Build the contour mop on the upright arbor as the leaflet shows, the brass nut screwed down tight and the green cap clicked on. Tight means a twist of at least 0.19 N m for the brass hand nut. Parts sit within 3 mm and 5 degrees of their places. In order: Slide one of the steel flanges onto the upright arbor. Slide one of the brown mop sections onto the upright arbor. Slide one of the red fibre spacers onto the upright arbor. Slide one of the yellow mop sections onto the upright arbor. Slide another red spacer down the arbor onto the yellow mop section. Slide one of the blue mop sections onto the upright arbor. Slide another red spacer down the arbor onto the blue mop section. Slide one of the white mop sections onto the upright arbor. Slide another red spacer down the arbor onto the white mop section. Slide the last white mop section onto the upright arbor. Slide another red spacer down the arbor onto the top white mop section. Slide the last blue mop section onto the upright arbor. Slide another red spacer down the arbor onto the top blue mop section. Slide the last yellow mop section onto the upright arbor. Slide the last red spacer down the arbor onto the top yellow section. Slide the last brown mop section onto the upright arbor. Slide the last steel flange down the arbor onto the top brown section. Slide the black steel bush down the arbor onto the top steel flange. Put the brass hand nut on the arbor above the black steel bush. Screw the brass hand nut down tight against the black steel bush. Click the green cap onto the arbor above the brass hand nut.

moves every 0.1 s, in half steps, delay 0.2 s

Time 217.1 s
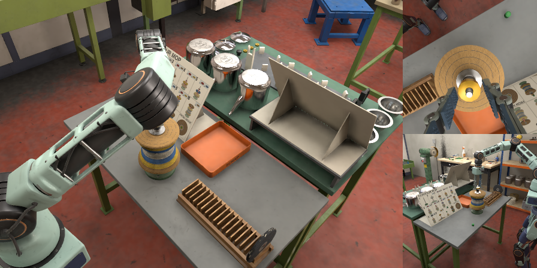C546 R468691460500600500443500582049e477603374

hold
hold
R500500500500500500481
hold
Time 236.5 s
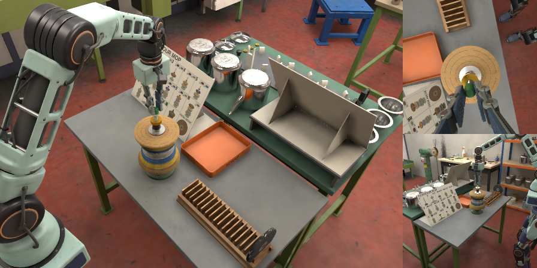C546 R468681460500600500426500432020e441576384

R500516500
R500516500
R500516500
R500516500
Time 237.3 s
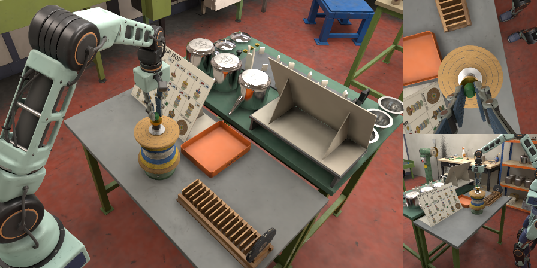C546 R468687460500600501426501432020e442578386

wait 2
R502508500
R502498500
hold
R500496500
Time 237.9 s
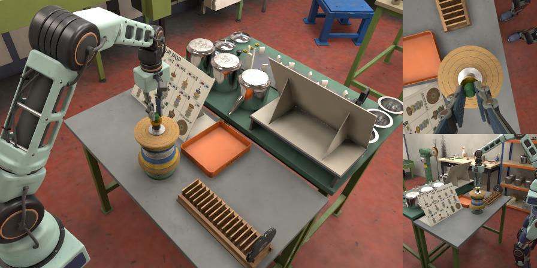C546 R468687460500600501426500432020e442578386

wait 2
R500496500498500500525
hold
R500496500500500500500
hold
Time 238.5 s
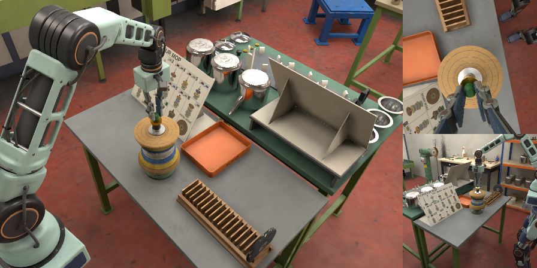C546 R468687460500600500426500432020e442578386

R500502500
hold
R500492500
R500472500e500494490
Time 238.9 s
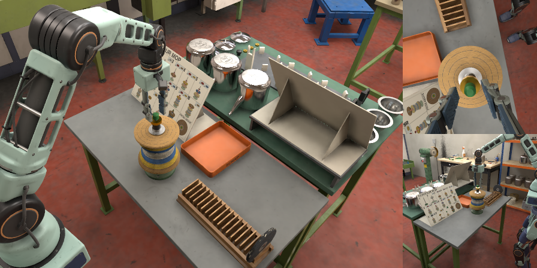C546 R468686460500600500426500432045e442577386

R500448498e494488483
R499428496e485482479
R497414495e481478475
R494414489
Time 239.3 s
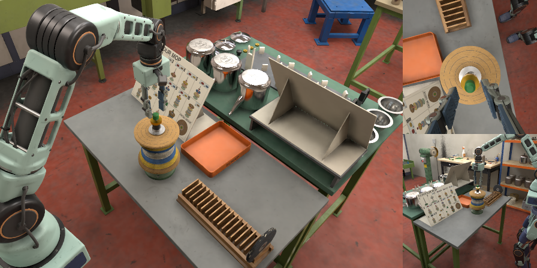C546 R468680460500600500426500432045e441576384

R493428487
R493450487
R496472491
hold
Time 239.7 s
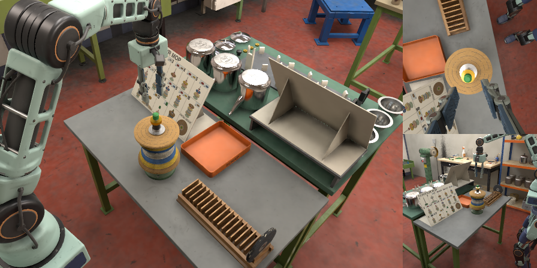C546 R467662458500600501426500432045e436571378

hold
hold
hold
hold
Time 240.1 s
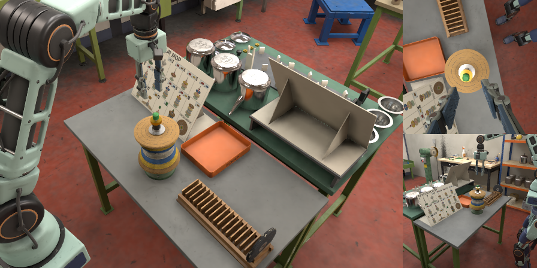C546 R466659457500600500426500432045e435570377

hold
hold
hold
hold
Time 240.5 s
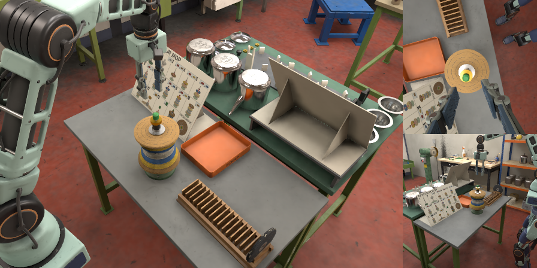C546 R466659457500600500426500432045e435570377

hold
hold
hold
hold
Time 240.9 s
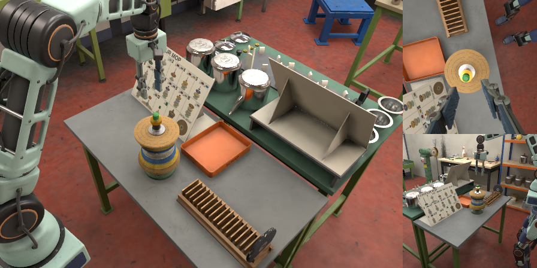C546 R466659457500600500426500432045e435570377

done
